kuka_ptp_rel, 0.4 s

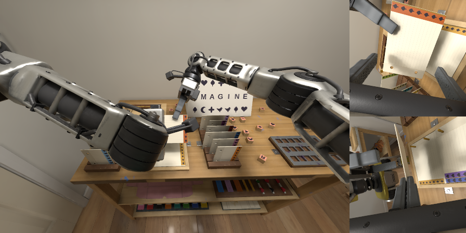R joints 89 15 -89 56 -44 102 -34, 444 -19 162, -62 41 -67, 73 -1 -68, 1. L joints 104 19 -101 137 53 -98 28, 378 38 159, 73 -1 -68, -68 0 -73, 110. Torso joints 409. Base. Head -2 40. Camera 125 -3 431, 76 -3 -65, -3 -100 0

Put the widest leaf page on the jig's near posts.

R: GRIP(0.2)
L: PTP_REL {A1 -1.41, A2 0.77, A3 -2.30, A4 -2.76, A5 -2.71, A6 2.63, A7 -2.30}
